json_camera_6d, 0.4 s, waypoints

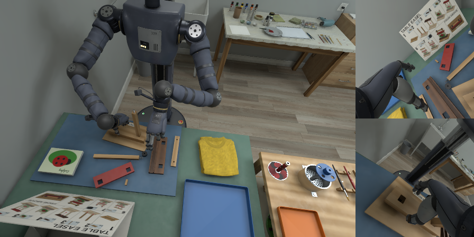R -324 49 993, -6 60 79, 20 -77 60, 66, tips 11 6 124, 25 88 125, 7 86 125, -10 42 58, -22 41 53. L -107 81 785, -6 60 80, 22 -77 60, 96, tips 15 12 123, 23 -106 124, 6 -106 125, -10 -40 66, -21 -39 59. Base. Camera 922, 6 -60 -80
{"right": {"position": [-0.324, 0.049, 0.993], "rotation": [-0.978, -0.195, 0.069, 0.197, -0.772, 0.604], "gripper": 0.066, "thumb": [0.011, 0.006, 0.124], "index": [0.025, 0.088, 0.125], "middle": [0.007, 0.086, 0.125], "ring": [-0.010, 0.042, 0.058], "little": [-0.022, 0.041, 0.053]}, "left": {"position": [-0.107, 0.081, 0.785], "rotation": [-0.973, -0.216, 0.085, 0.223, -0.768, 0.600], "gripper": 0.096, "thumb": [0.015, 0.012, 0.123], "index": [0.023, -0.106, 0.124], "middle": [0.006, -0.106, 0.125], "ring": [-0.010, -0.040, 0.066], "little": [-0.021, -0.039, 0.059]}, "base": [0.000, 0.000, 0.000]}

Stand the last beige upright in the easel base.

{"right": {"position": [-0.321, 0.013, 0.993], "rotation": [-0.798, -0.512, 0.320, 0.599, -0.613, 0.515], "gripper": 0.066, "thumb": [0.014, 0.005, 0.124], "index": [0.023, 0.087, 0.125], "middle": [0.006, 0.087, 0.125], "ring": [-0.010, 0.041, 0.066], "little": [-0.021, 0.039, 0.059]}, "left": {"position": [-0.108, 0.081, 0.785], "rotation": [-0.973, -0.216, 0.085, 0.223, -0.768, 0.600], "gripper": 0.096, "thumb": [0.015, 0.012, 0.123], "index": [0.023, -0.106, 0.124], "middle": [0.006, -0.106, 0.125], "ring": [-0.010, -0.040, 0.066], "little": [-0.021, -0.039, 0.059]}, "base": [0.000, 0.000, 0.000]}
